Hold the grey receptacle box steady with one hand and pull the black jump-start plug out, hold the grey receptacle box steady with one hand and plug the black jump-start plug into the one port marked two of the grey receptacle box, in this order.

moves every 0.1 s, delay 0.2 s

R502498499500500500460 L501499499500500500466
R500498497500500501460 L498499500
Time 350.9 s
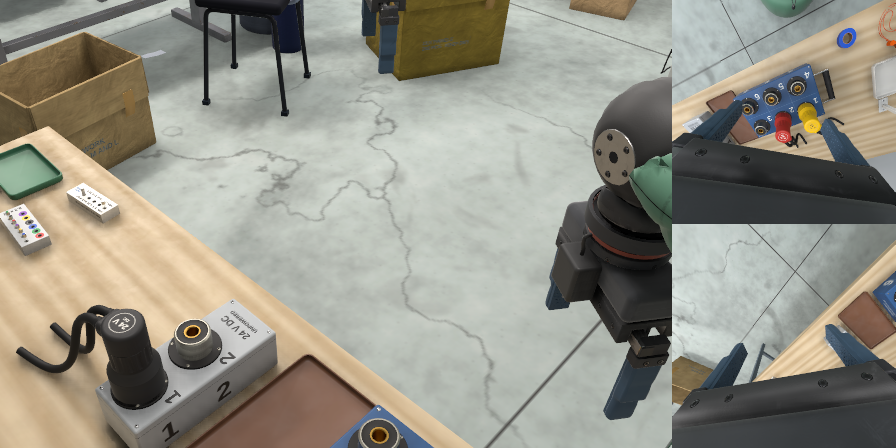C539 R518616481500600500516500401110e607579569 L557621345500600500516500401110e615583235

R497499493500499501460 L494499502500501501500
R491501486499498503463 L485500506500502502500
R485503478498498505500 L474501510500504503500
R479506469498497506500 L463502515501505503500
R474509463497496508500 L454502519501506504500
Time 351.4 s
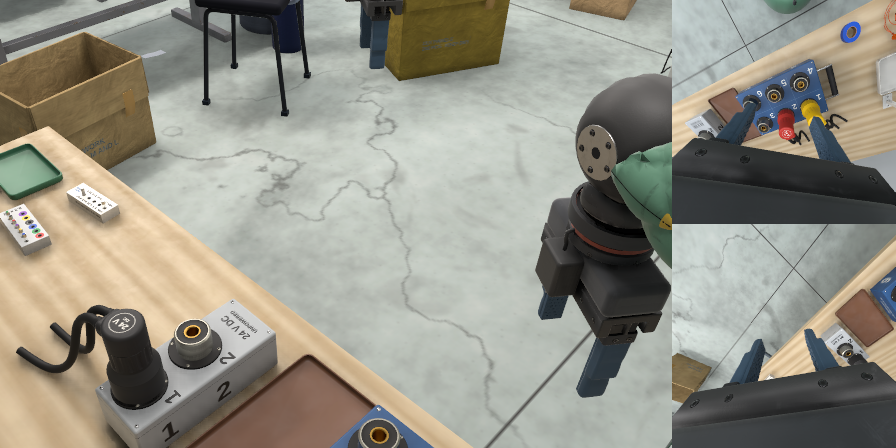C539 R514617476496600498518499402056e604579566 L550621348498600500513500401076e611584238

R471512458497495509500e471497475 L448504521501507505500e467503531
R471515459496495510500e472498475 L446504522500507506500e468502533
R472518458496494510500 L446505522500507506500e468504535
R474521461496495510500 L447506522501507506500e470508534
R474524462496495510500 L446507522501507506500e471509535
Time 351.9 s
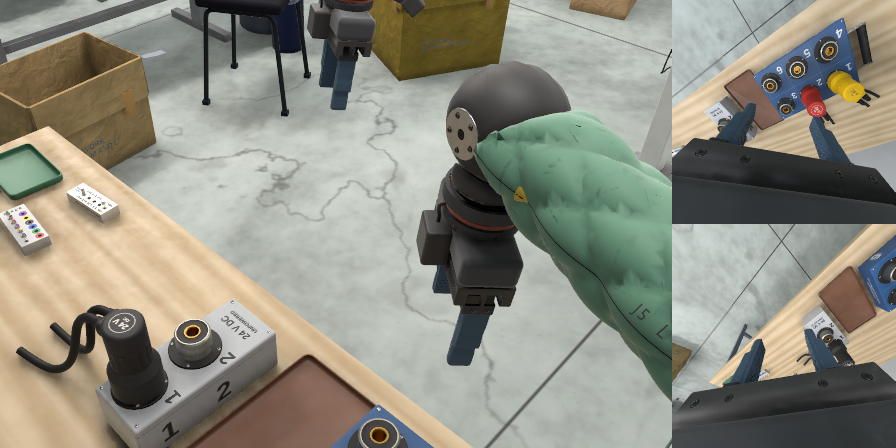C539 R498625456482598492526497404056e592577556 L524624359491600501502501400076e597585252

R474528464496495510500 L446509522501507506500e471509538
R475530466497495510500 L447510521500507506500
R477533467497495510500 L447512521500507506500
R478535469496495510500 L448514521501507507500
R479538472496495510500 L448517521501507506500
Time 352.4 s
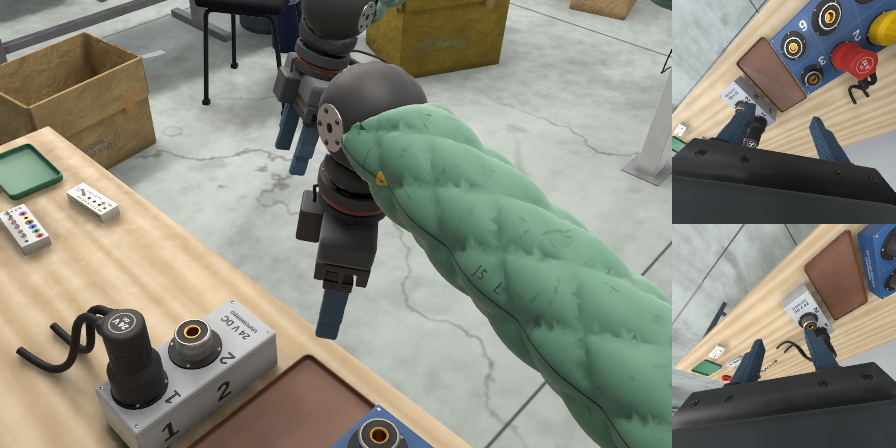C539 R484641438468593485535497406056e581583547 L496630371483598504489502401076e584588270

R481540474496495510500 L449519520501507506500e477515542
R482542476496495510500 L449521520501507506500
R484542479496495510500e484525483 L452524519501507507500
R485543481496495510500e485526483 L455528518500507506500
R488540483497495509500 L460528515500506506500
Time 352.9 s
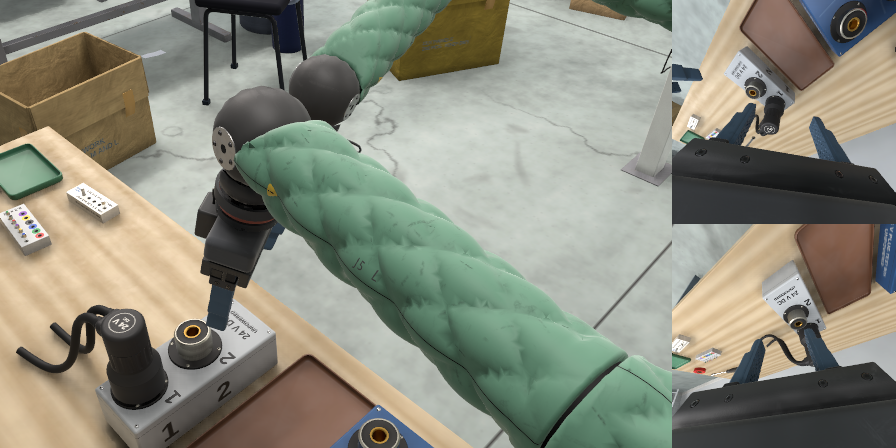C539 R474662426455586476544498410056e573593540 L469641382475597508476502403076e574595288

R490536486497496508500 L466528513500505505500
R493529491498497507500 L475524509501504505500
R495523493498497506500 L482520507501504504500
R497516494498498504500 L488514504500503503500
R499509496499499503500 L493509502500502502500e495508519
